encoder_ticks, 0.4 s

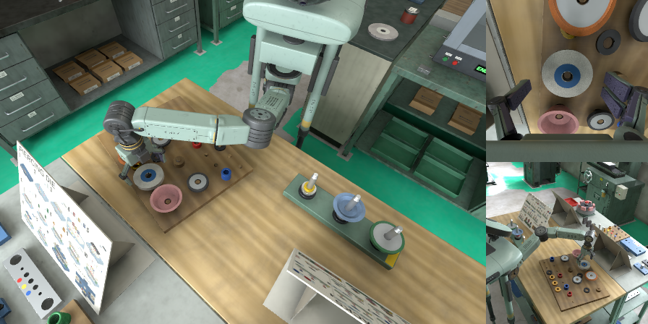R joints -8 110 87 74 71 98 40, 729 -302 88, 0 0 -100, -95 31 0, 116. Torso joints 581. Base. Camera 1059 138 835, -54 -17 -82, -37 93 5
1954,3299,3040,2894,2858,3163,2503,116,581,0,0,2048

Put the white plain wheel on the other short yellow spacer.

1953,3294,3043,2900,2864,3154,2500,116,581,0,0,2048
